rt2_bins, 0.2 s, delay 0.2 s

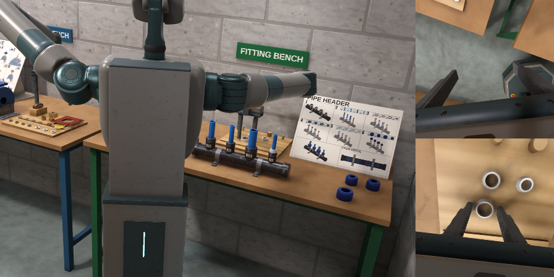R 655 -418 28, 0 0 -100, -52 -86 0, 58. L 569 448 179, 0 0 -100, 0 -100 0, 128. Base. Camera -1213 -61 717, 93 -9 -35, -6 -99 8

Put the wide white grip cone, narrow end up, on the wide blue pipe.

0 128 128 127 128 128 128 219 128 128 128 128 128 128 0 128 128 128
